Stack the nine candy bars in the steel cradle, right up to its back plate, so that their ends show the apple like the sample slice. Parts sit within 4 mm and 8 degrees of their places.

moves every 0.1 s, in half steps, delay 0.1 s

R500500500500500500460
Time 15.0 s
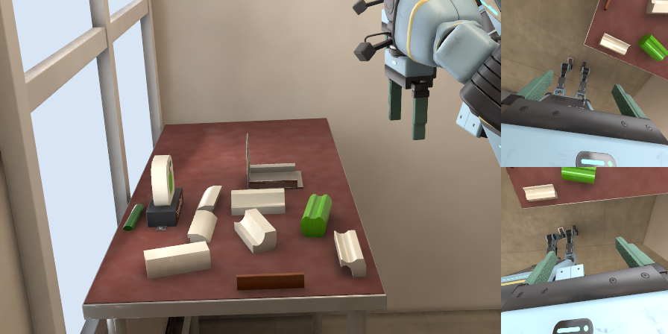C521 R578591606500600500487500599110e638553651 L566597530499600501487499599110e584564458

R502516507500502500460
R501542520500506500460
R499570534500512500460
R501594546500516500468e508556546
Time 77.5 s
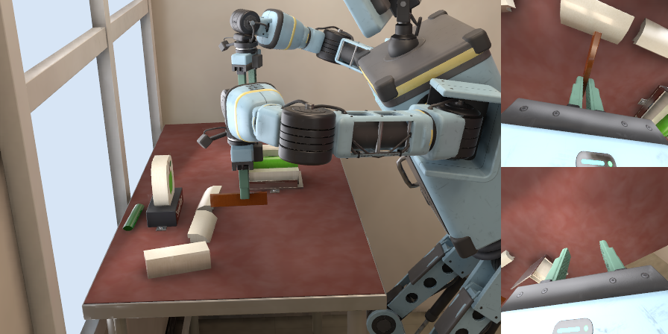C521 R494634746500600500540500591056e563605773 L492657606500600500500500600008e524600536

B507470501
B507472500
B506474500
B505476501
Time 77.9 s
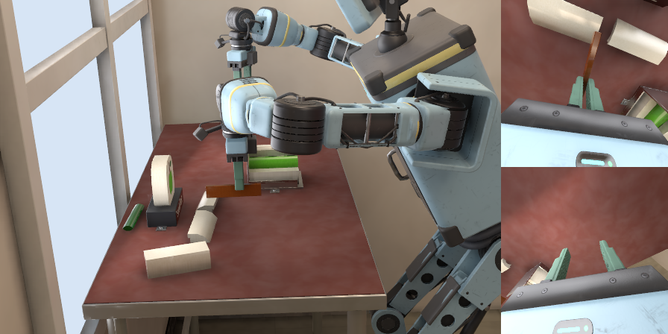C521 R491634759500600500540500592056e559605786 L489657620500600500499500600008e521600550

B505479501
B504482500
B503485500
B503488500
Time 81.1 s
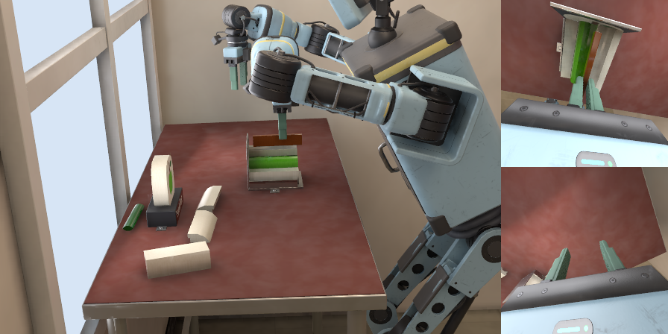C521 R488634772500600500540500592056e556605800 L517647677500600500501500600008e512588600

L491526496
L495524502
L498520506
L496514505
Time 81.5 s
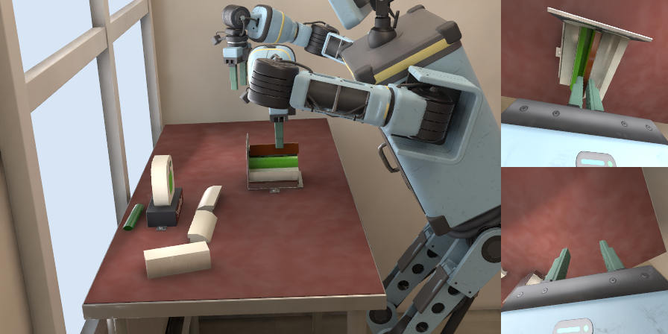C521 R488634772500600500540500592056e556605800 L515653676500600500500500600008e511592600

L493510502
L496506500
L498502499500500500510
hold
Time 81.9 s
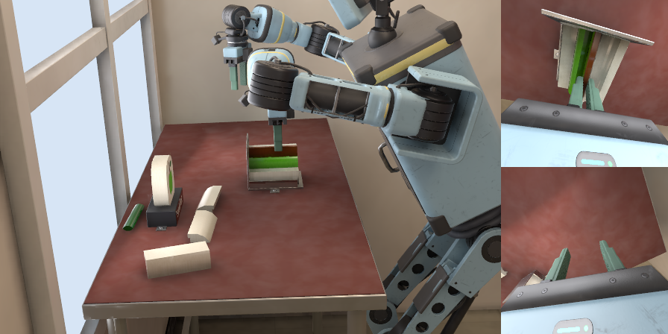C521 R488634772500600500540500592056e556605800 L514654676500600500500500600009e511592600

hold
hold
L502500501
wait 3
L499472497
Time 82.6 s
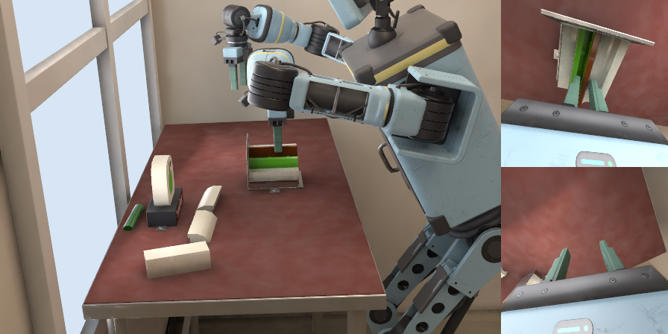C521 R488634772500600500540500592056e556605800 L514655676500600500500500600018e511593600

L497446486500500500540
L488444448500496500540
L480460408500494500540
L472482386500494500536e518492389
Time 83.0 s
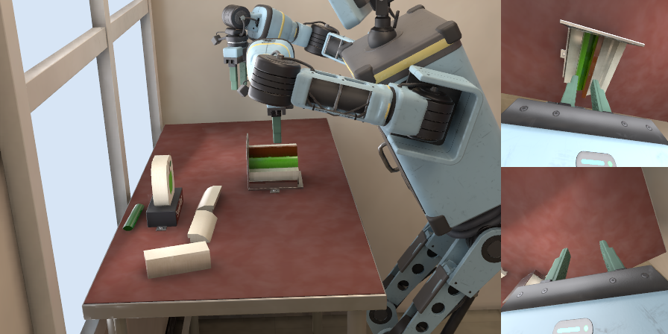C521 R488634772500600500540500592056e556605800 L513646672500600500499500600032e512589595

L469498382500494500500e524502389
L467508382498492499500e530512391
L466514384498492499500e535522395
L461514386500492500500e539524406
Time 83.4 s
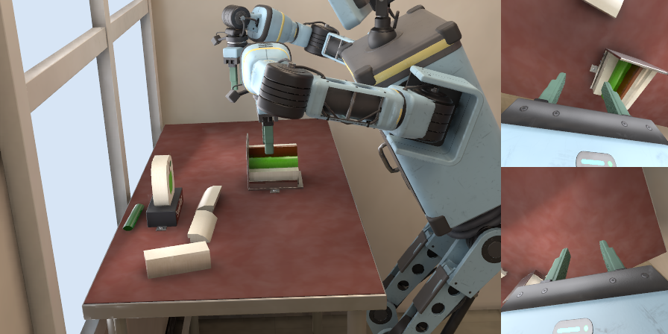C521 R488634772500600500540500592056e556605800 L505645643500600500493500600068e519591564

L459516387500492500500e545520412
L456516388498492499500
L452514388498494499500
L447514389500494500500
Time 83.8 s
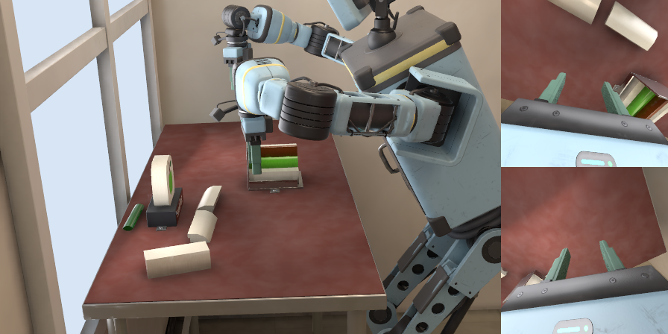C521 R488634772500600500540500592056e556606800 L498648621500600501488499599068e527594550

L448516391500492500500
L446516393497492501500e534512462
L442516396497492501500e527508474
L438514396500492500500e518512481
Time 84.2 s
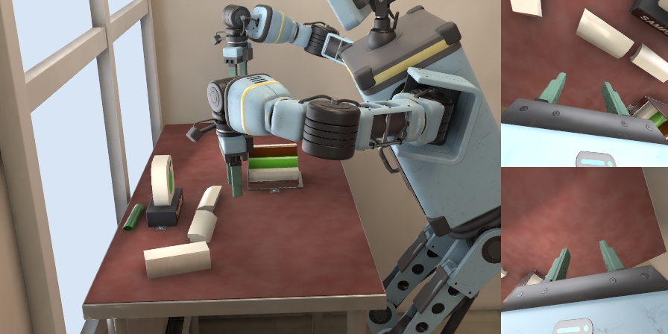C521 R488634772500600500540500592056e556605800 L486651596500600500482500598068e536599538

L437516398500494500500e508514490
L435514399499494502500e504510495
L434514405499492502500
L442512423
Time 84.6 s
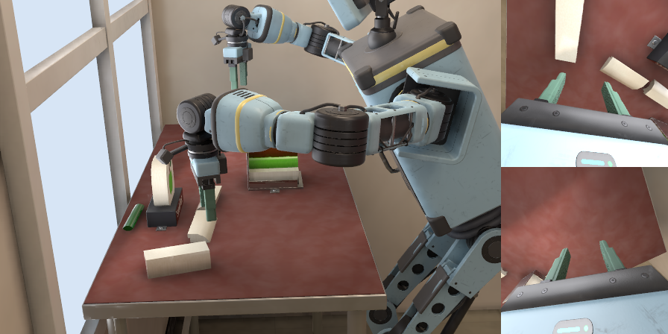C521 R488634772500600500540500592056e556605800 L471655570500600501476499597068e538602536

L456510444499496502500
L475504471
hold
hold
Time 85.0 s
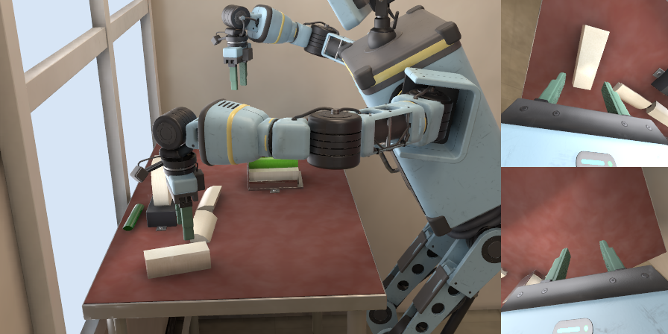C521 R488634772500600500540500592056e556605800 L463657560500600501474499596068e536604537

hold
hold
hold
L515514506
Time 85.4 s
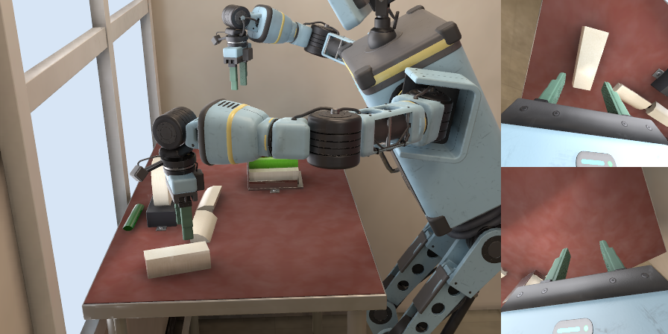C521 R488634772500600500540500592056e556605800 L463657560500600500474500596068e536603537

L531532510
L537550510499500497500
L535560509
L523560507500500500500
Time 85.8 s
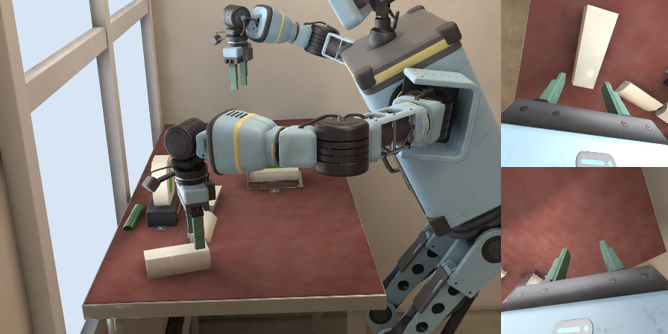C521 R488634772500600500540500592056e556605800 L470666562501600500474501597068e540607533

L507552503
L500534500
L500516500
L500504500
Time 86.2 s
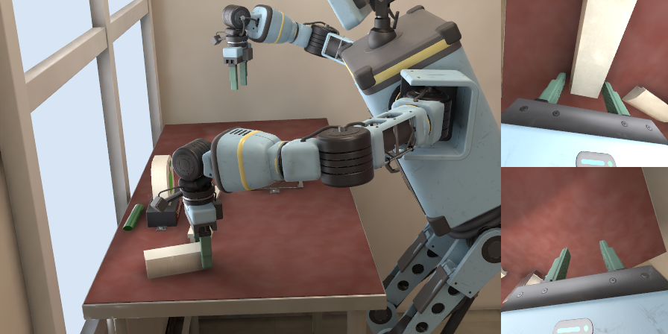C521 R488634772500600500540500592056e556605800 L471674563500600500474500597068e541610533

hold
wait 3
L500500500500500500460
L500500500500500500460
L500500500500500500460
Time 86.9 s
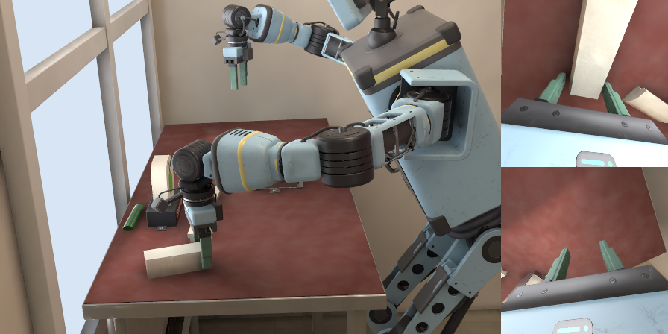C521 R488634772500600500540500592056e556605800 L471675563500600500474500597065e541610533

L500500500500500500460
L500500500500500500490
L500500500500500500490
L500490500500500500490
L500472500e503482499
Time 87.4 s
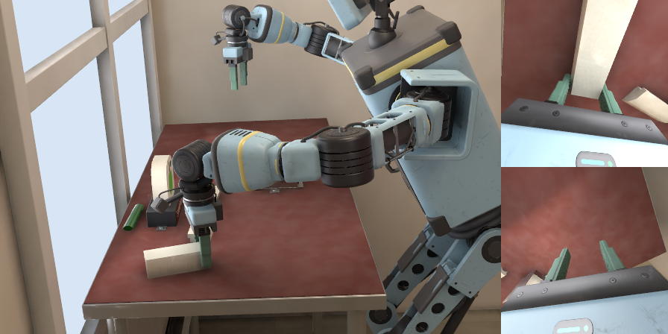C521 R488634772500600500540500592056e556605800 L471675562500600500474500597049e541610533

L515454512
L546442531499504502500
L573442550499506502500
L590454566499506502500
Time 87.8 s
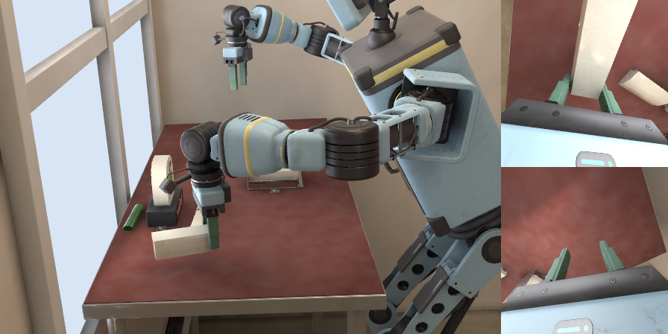C521 R488634772500600500540500592056e556605800 L478664567500600500476500597049e544607531

L596466579499506502500
L595472587499508502500
L591474592499508502500e499482502
L587474597501508503500e482476514
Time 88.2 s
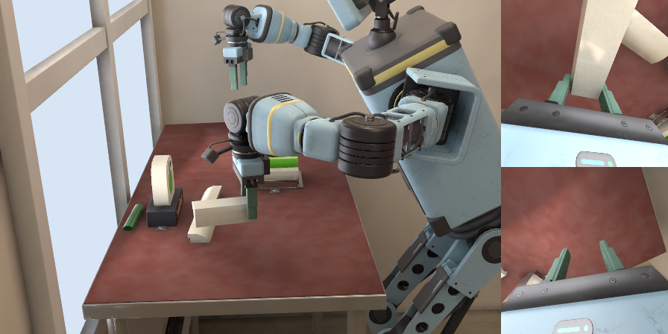C521 R488634772500600500540500592056e556605800 L500656587498600499481501598049e549603528

L580474602501508503500e465474529
L574478607499508502500e448472540
L566474610499508502500e433464560
L560474614499508502500e424458578
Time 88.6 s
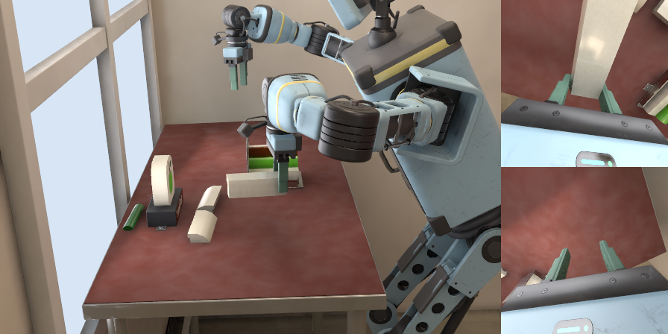C521 R488634772500600500540500592056e556605800 L515652607496600499487501599049e542599533

L554474618501508503500e421458596
L546474623501508503500e424454610
L539476625502508501500e433456626
L532476626501508503500e443464634
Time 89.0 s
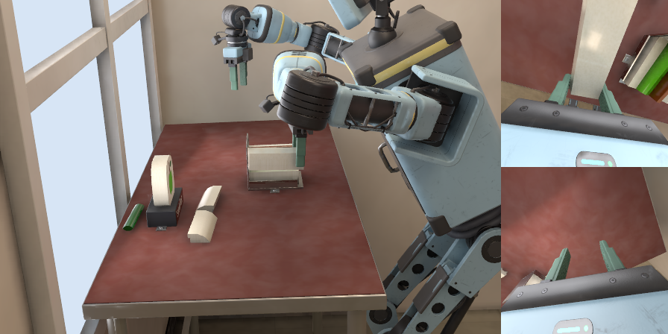C521 R488635772500600500540500592056e556605800 L526646633494600499493501600049e526589554

L526490626501508503500e455472637
L521520622501508503500e464492636
L513540608501506503500e472510620
L507546585501504503500e481518591
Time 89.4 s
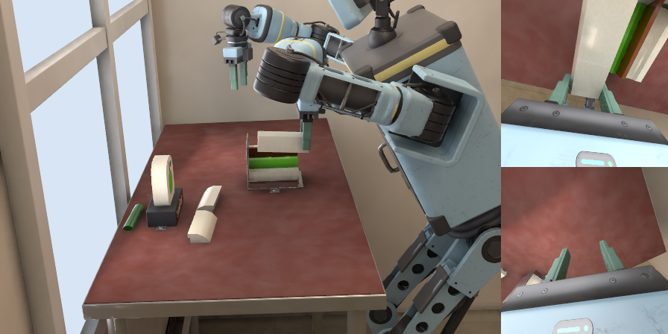C521 R488635772500600500540500592056e556605800 L531647659493600499499501600049e515583583

L503532553
L500516522502502501500
hold
hold
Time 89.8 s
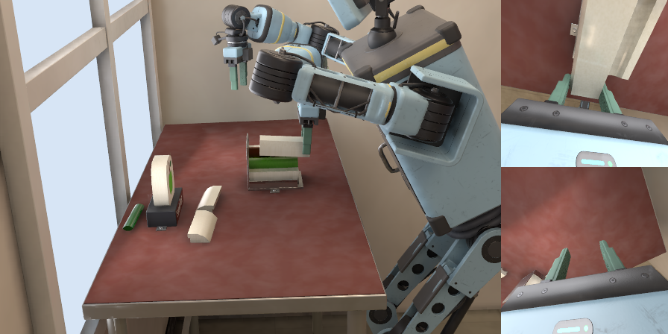C521 R488634772500600500540500592056e556605800 L532653669492600500501500600049e513587597

hold
hold
L494500500498500493500
L490506498496500483500
L493518497
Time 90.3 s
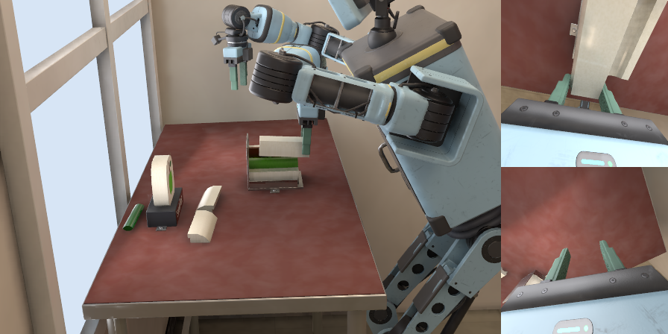C521 R488634772500600500540500592056e556605800 L531653669494600499501501600049e512588596

L498530499
L500530504
L502524507
L500516504
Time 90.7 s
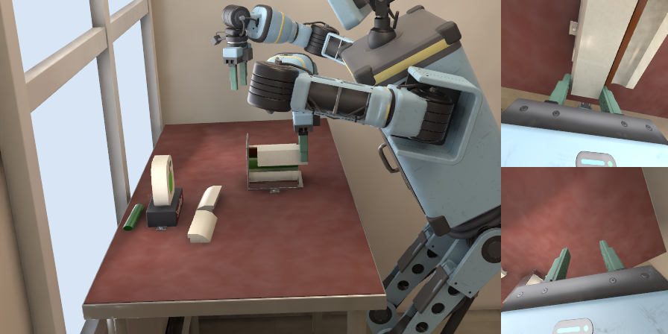C521 R488634772500600500540500592056e556605800 L530659669500600498501502600049e511592597

L499512502
L499506502
L499502502500500500510
hold
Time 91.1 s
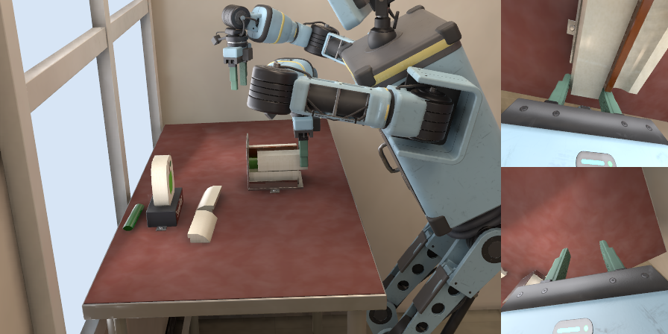C521 R488634772500600500540500592056e556605800 L530662669500600498500502600049e511594597

hold
hold
L504500500
L523500501503500499500
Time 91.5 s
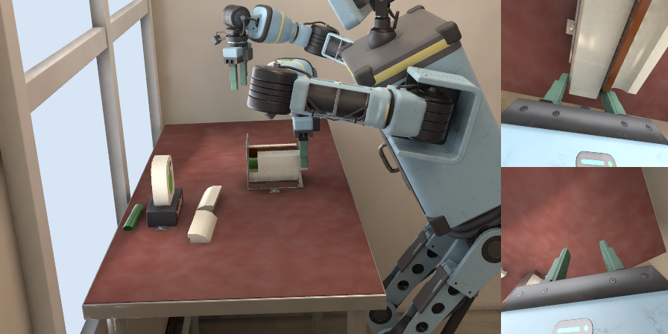C521 R488634772500600500540500592056e556605800 L530662669500600498500502600059e511594598

L539500500504500500500
L528500500
L511500500
hold
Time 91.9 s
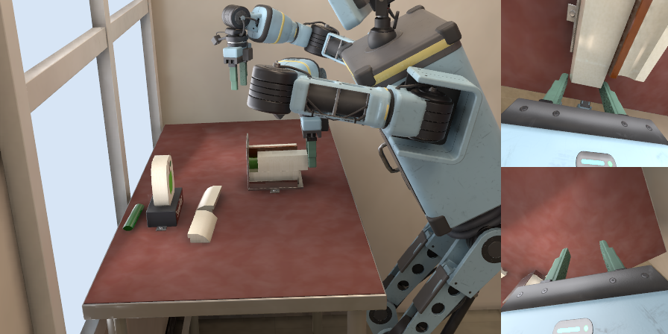C521 R488634772500600500540500592056e556605800 L536662669500600500501500600059e511594598

L500500500500500500460
L500500500500500500460
L500500500500500500460
hold
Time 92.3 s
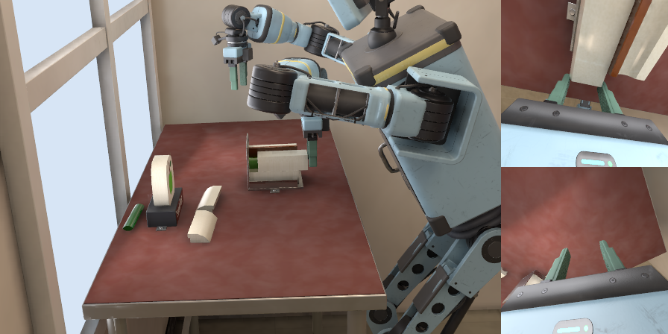C521 R488634772500600500540500592056e556605800 L536662669500600500500500600044e511594598

hold
hold
L496500500
L483500500e501496496
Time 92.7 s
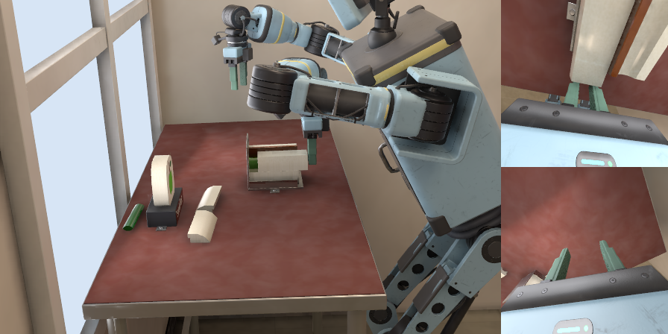C521 R488634772500600500540500592056e556605800 L536662669500600500501500600018e511594598

L470500501e501496492
L466500499
L472500500
L485500500
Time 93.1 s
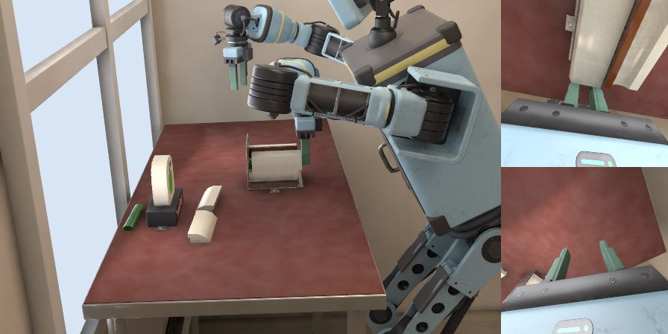C521 R488634772500600500540500592056e556605800 L531662669500600500500500600018e511594597

L497500501
L513500501
L528500500
L523500501
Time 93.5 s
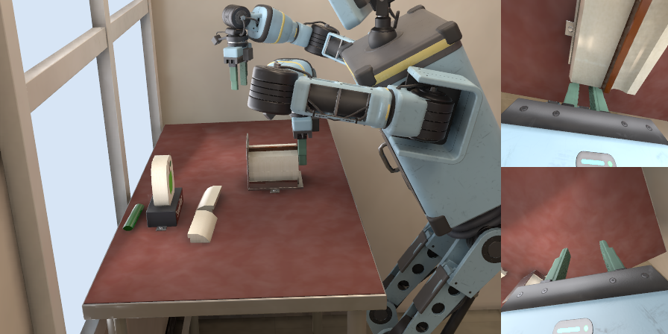C521 R488634772500600500540500592056e556605800 L531662669500600500500500600018e511594597

hold
hold
hold
L500470500
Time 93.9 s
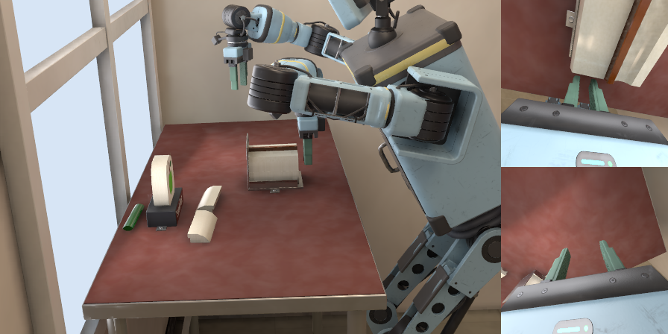C521 R488634772500600500540500592056e556605800 L533662670500600500500500600018e511594598

L500440500
L500430500
L500436500
L500460500
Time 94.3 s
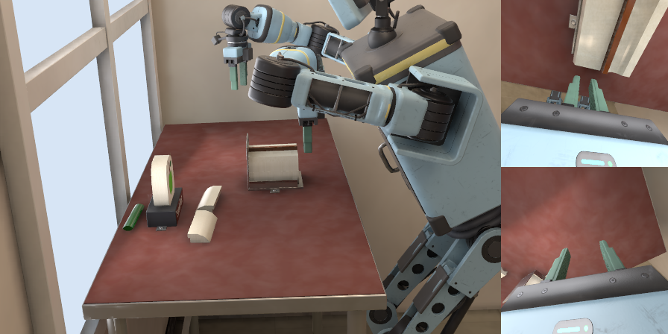C521 R488634772500600500540500592056e556605800 L533652670500600500501500600018e512589596

hold
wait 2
L500500500
B501500500
B509499498
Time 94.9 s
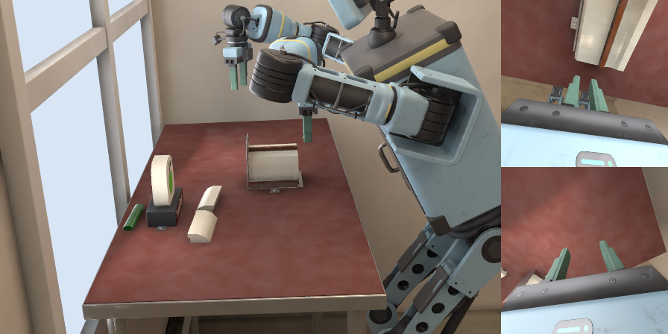C521 R488634772500600500540500592056e556605800 L533646670500600500500500600018e513586596

B520498494
B527498493
B523498494
hold
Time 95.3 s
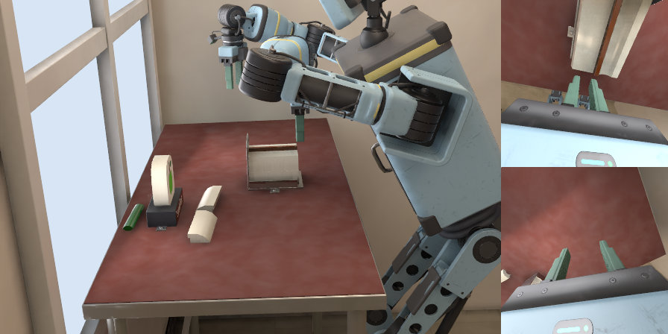C521 R482634775500600500541500591056e551605801 L526646671500600500502500600018e505586598

hold
hold
hold
hold
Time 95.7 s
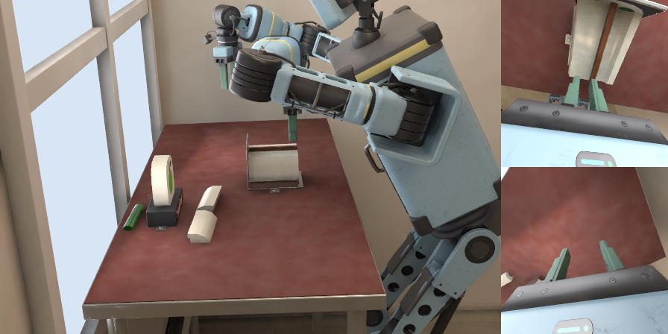C521 R481634775500600500542500591056e549605802 L525646672500600500502500600018e502586599

hold
hold
hold
hold
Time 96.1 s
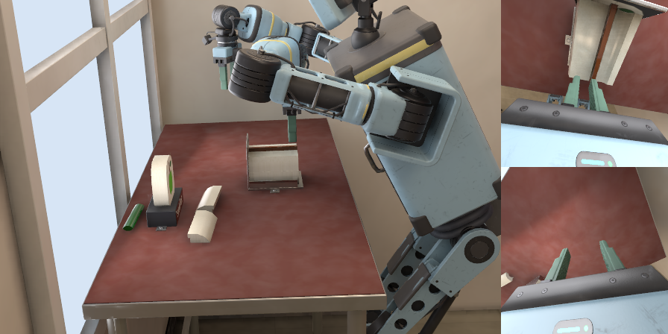C521 R480634775500600500542500591056e549605802 L524646672500600500502500600018e502586599

hold
L491498484500482500519
L483494467499462502500
L472492450499444502500
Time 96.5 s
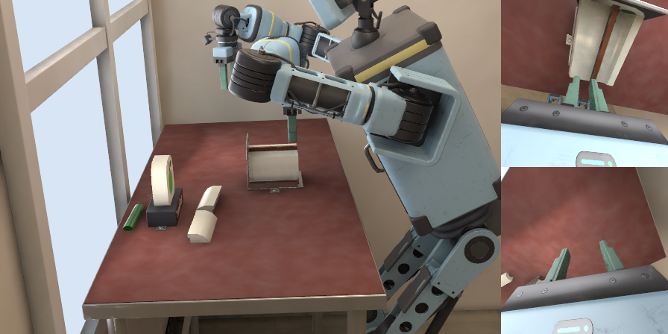C521 R480634775500600500542500591056e549605802 L523646671500600500497500600019e502586597

L465490441499432502500
L461490440497428501500e517480434
L461490440497426501500
L460490443497426503500
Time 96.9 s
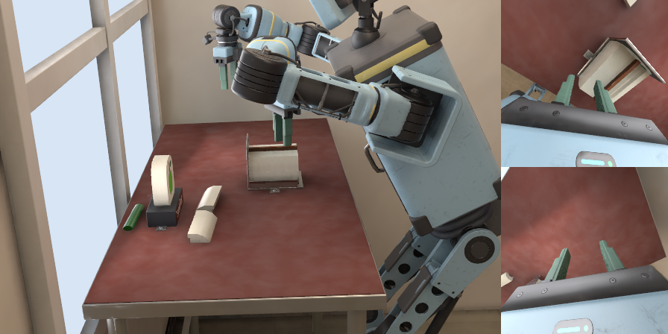C521 R480634775500600500542500591056e549605802 L515644657499600499445501583037e506582580

L458492443497424501500
L457492446497426501500e524486451
L456490448497426501500
L455490450497426501500
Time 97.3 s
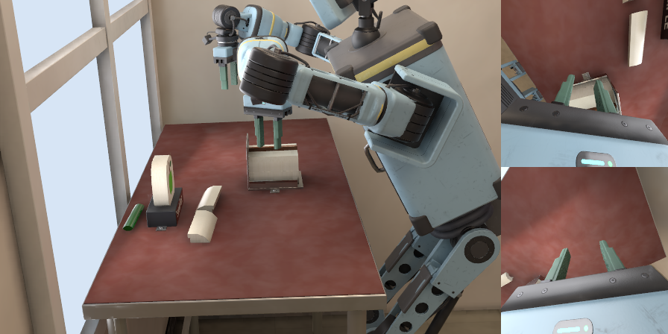C521 R480634775500600500542500591056e549605802 L505642645500600497408501539037e511580569

L454490452496426500500
L454492454496426500500
L451492455497426501500e518490475
L450490457498424499500
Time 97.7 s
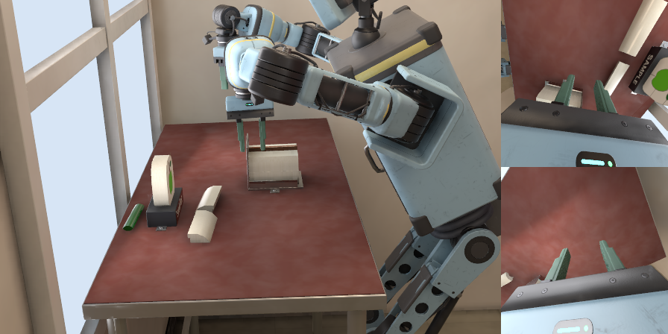C521 R480634775500600500542500591056e549605802 L495640634503600495401502483037e515579562

L450490459498424499500
L447492460496426499500
L446490464498426499500
L444490467498426499500e504492500
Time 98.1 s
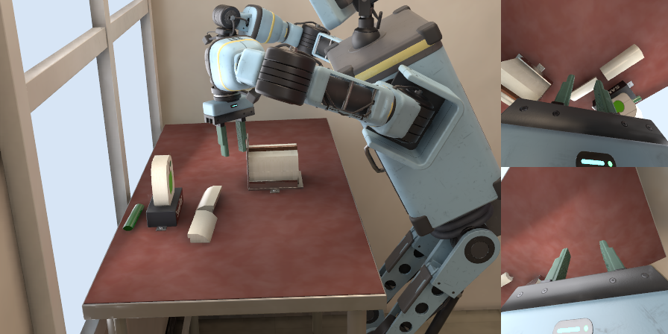C521 R480634775500600500542500591056e549605802 L485638626506600496422502437037e516579560

L446490468498426499500
L445490470498426499500
L443492471499426497500
L439492474501426498500
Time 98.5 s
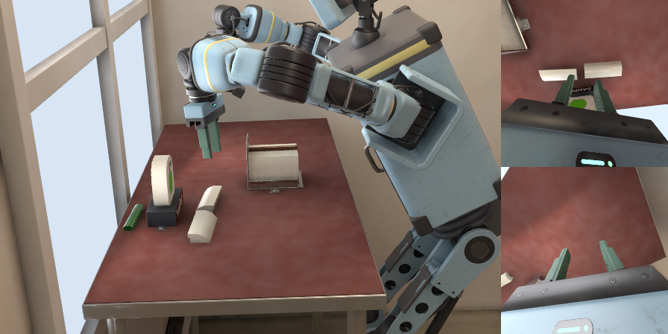C521 R480634775500600500542500591056e549605802 L472636618509600500476502403037e516578560

L436492477501426498500
L435494479500426500500e489496522
L436494481500426500500
L434494483500426500500
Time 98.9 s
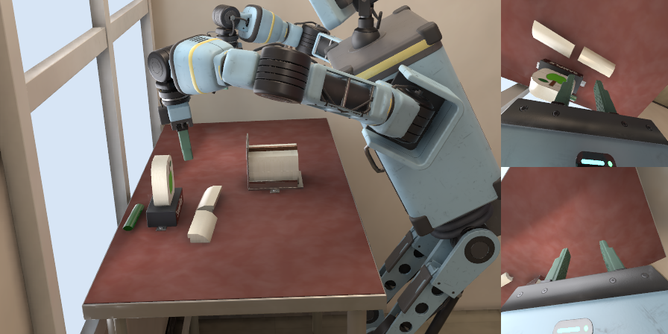C521 R480634775500600500542500591056e549605802 L457634612509599506533503406037e514578564

L434500483501426498500
L431504484501424498500
L430510487502426501500
L431534490502432501500
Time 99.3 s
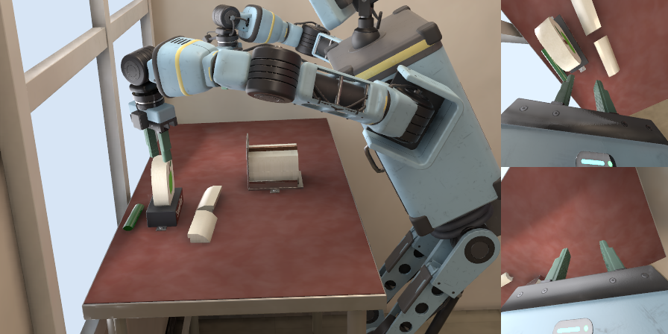C521 R480634775500600500542500591056e549605802 L445634609506599511575503434037e510580570

L437564490502438501500
L445594491502444501500
L453606494502454501500
L465594497500466500500
